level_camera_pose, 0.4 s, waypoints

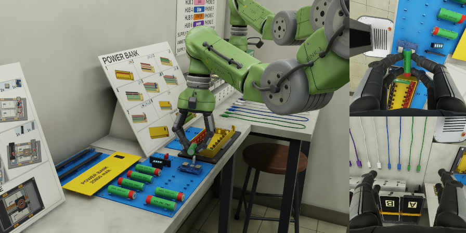R 233 276 1338, 0 100 0, -32 0 -95, 126, tips 18 -74 147, 18 74 147, -18 74 147, -18 -75 146. L 56 362 867, -5 99 -11, -97 -2 23, 13, tips 19 13 146, 18 -15 146, -18 -15 146, -18 14 146. Base. Camera 420, 1 31 95, 100 -3 0
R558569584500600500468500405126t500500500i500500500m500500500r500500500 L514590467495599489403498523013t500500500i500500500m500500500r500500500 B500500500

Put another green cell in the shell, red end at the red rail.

L520592482493598484422485440001t500489495i500516493m500515494r500485494
